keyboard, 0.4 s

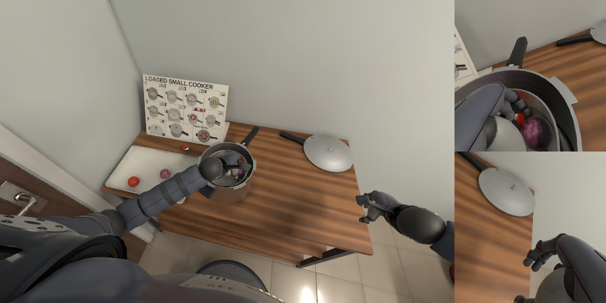R 451 595 203, 0 100 -1, 51 1 86, 42, tips 14 18 124, 24 75 126, 7 76 125, -10 40 66, -21 39 59. L 48 634 383, 34 94 -2, -17 4 -99, 34, tips 16 -12 124, 14 -76 125, 6 -44 66, -10 -42 59, -22 -40 53. Base. Camera 727, 0 80 61, 100 0 0

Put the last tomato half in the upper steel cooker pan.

R> x1 L> a1 r53 x3 thumb 0 -3 0 index 0 -3 0 middle 0 1 5 ring 0 1 5 little -1 0 2
